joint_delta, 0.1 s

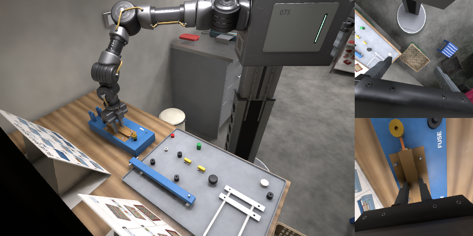R joints 69 94 -112 84 -46 6 25, 226 -721 73, 0 0 -100, -84 55 0, 25. L joints 136 20 -87 140 -64 41 -140, 296 112 466, 0 0 -100, 0 100 0, 110. Torso joints 890. Camera 922 -393 714, -77 -5 -64, -5 100 -2

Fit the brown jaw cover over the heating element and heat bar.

R500500501501499499500511
